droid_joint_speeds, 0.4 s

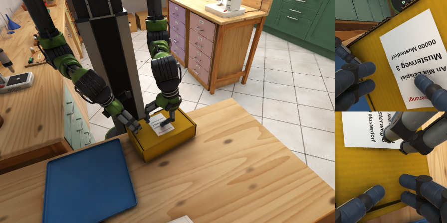R joints -18 -9 108 20 -101 1, 439 -22 876, 49 46 -74, 81 7 59, 17, tips 0 -16 145, 12 18 146, -12 18 147. L joints -16 3 101 -9 -102 -99, 447 57 889, -19 -47 -86, 36 78 -51, 46, tips 0 37 146, 12 -26 146, -12 -26 146. Torso joints 698. Base. Camera 932 -66 1407, -68 25 -69, 39 92 -5

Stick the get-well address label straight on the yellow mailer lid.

[0.00, 0.00, 0.00, 0.00, 0.00, 0.00, 0.79, 0.000, -0.006, 0.001, 0.000, 0.000, 0.000, 0.000, 0.000, 0.000, -0.09, -0.17, 0.19, 0.00, -0.03, 0.09, 0.60, 0.000, -0.020, 0.002, 0.000, 0.000, 0.000, 0.000, 0.000, 0.000, 0.000, 0.000, 0.000, 0.000]
